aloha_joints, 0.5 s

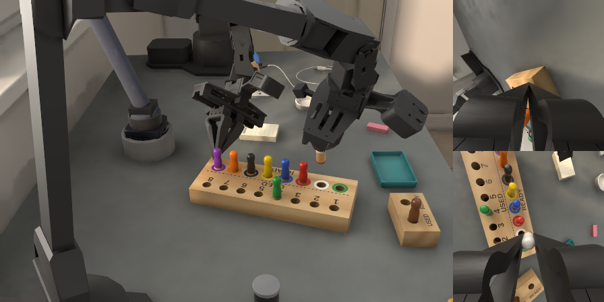R joints 41 10 102 24 61 51, 330 -143 113, -12 36 -92, 37 88 30, 13. L joints 72 26 106 80 23 -43, 151 -70 42, -17 -74 -65, 64 42 -64, 0. Camera 294 -779 494, -15 84 -53, 99 14 -5
[1.261, 0.446, 1.843, 1.404, 0.400, -0.753, 0.00, 0.709, 0.172, 1.782, 0.415, 1.072, 0.889, 0.19]

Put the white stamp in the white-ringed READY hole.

[1.261, 0.446, 1.843, 1.404, 0.400, -0.753, 0.00, 0.703, 0.224, 1.824, 0.440, 0.988, 0.838, 0.04]
